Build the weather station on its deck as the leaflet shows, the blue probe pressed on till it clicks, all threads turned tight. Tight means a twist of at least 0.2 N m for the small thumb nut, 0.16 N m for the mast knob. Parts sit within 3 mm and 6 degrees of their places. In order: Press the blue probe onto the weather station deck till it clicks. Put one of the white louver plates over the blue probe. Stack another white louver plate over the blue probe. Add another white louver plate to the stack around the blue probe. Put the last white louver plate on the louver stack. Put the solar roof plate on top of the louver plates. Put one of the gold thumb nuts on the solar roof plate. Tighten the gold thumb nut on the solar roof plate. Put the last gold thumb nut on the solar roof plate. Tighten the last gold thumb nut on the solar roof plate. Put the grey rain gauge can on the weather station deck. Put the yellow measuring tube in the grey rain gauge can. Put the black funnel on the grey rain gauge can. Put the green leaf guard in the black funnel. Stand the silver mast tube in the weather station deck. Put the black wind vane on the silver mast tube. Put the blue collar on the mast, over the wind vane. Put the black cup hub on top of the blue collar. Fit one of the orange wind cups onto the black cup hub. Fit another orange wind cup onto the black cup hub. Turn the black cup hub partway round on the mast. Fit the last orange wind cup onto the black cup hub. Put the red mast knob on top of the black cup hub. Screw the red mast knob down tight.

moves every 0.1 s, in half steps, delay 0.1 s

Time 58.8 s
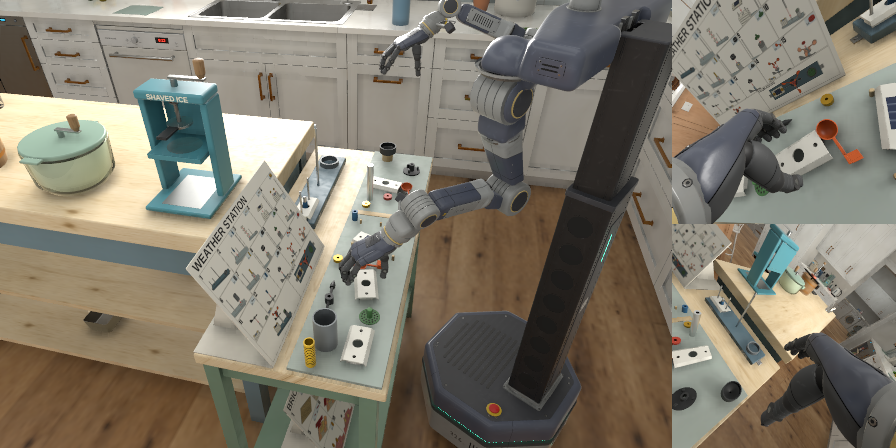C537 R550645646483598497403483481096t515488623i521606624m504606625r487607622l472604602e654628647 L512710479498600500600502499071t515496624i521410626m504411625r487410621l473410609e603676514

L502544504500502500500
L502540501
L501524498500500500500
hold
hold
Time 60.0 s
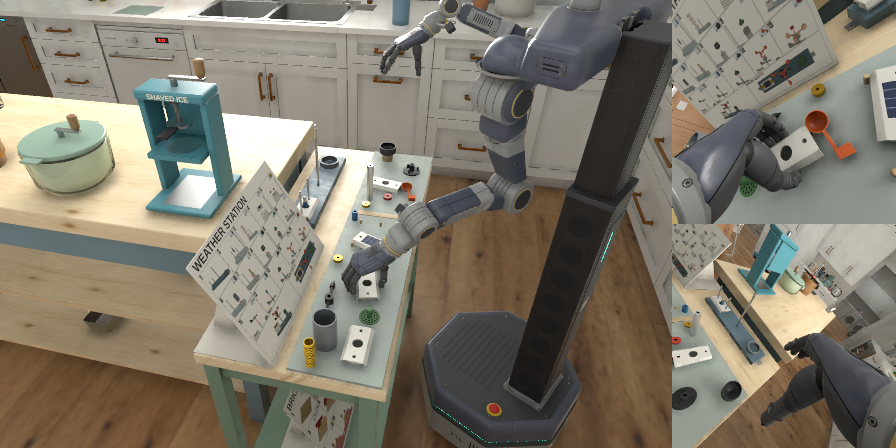C537 R550645646483598497403483481096t515488623i521606624m504606625r487607622l472604602e654628647 L513719480499600500600501498056t515491624i521420626m504420625r487421621l472420609e605676514

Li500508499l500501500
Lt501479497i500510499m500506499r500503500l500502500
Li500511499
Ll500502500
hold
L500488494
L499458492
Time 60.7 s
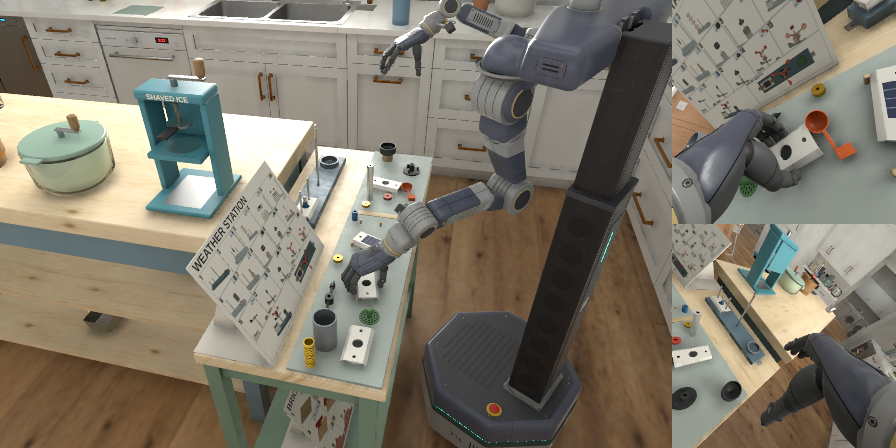C537 R550645646483598497403483481096t515488623i521606624m504606625r487607622l472604602e654628647 L512719480499600500600501498053t515489624i521421625m504420625r487422622l472423609e605676514

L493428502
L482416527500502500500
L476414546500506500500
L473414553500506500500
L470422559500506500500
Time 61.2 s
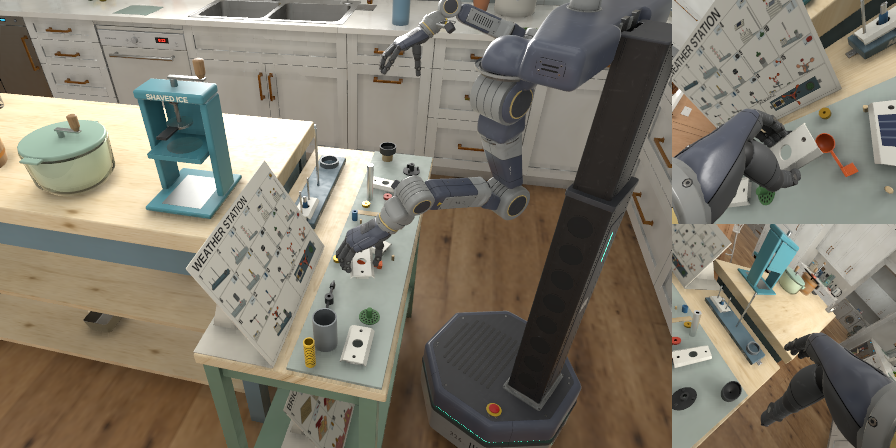C537 R550645646483598497403483481096t515488623i521606624m504606625r487607622l472604602e654628647 L509701485499600500600501496053t515488624i521420625m504420625r487422622l472423609e601677510

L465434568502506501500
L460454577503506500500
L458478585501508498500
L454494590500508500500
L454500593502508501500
